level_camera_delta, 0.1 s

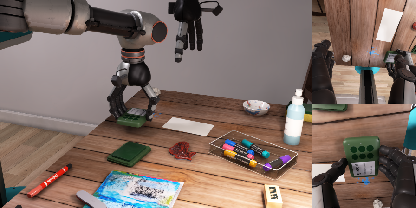R -56 399 936, 0 100 0, -93 0 36, 64, tips 0 -43 145, 23 39 147, 0 38 147, -23 38 146. L 87 256 1058, 0 100 0, -34 0 -94, 126, tips 0 76 145, 23 -74 147, 0 -74 147, -23 -74 147. Camera 1193, 0 37 93, 100 -1 0

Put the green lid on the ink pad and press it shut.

R501483456500505500485t500528494i500482497m500482498r500482497 L500500500
